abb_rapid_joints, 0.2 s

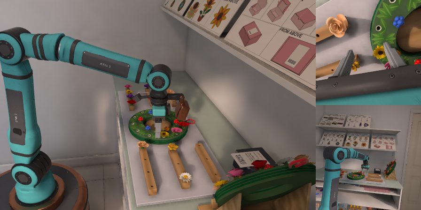R joints 7 0 103 0 77 -10, 650 -77 933, 0 0 -100, -4 100 0, 66. Base. Camera 629 -953 1499, 2 89 -46, 100 0 4
MoveAbsJ [7.5,0.1,102.5,0.0,77.0,-10.0], vmax, fine, tool0;
g_MoveTo 66.2;
Set_base [0.0,0.0,0.0];

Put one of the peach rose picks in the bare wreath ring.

MoveAbsJ [10.2,-1.8,104.5,0.0,77.0,-1.2], vmax, fine, tool0;
